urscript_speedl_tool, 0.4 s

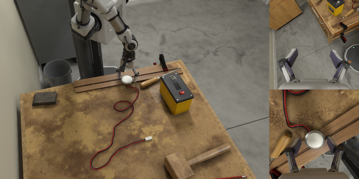R -21 1014 938, -6 98 -17, -96 -1 29, 80. L 406 684 1345, 18 69 -70, -93 34 10, 96. Camera 1924, 1 76 65, 100 -2 0

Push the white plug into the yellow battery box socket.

speedl(in_tool([0.091, -0.089, -0.112, 0.09, -0.25, 0.25]), a=5) # right
rq_move(42) # right
speedl(in_tool([-0.001, 0.000, -0.002, 0.00, 0.00, 0.00]), a=5) # left
rq_move(0) # left
